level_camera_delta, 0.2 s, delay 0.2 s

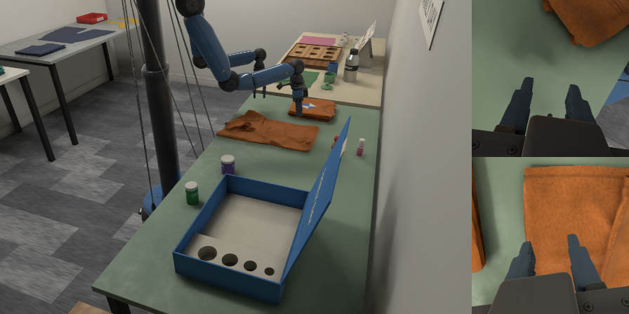R 305 775 1579, 15 99 -3, -18 0 -98, 42. L 124 810 1842, -1 91 -42, -100 0 2, 42. Base. Camera 881, 0 55 83, 100 1 0

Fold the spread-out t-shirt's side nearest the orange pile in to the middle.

R549499497500502497500 B500500500
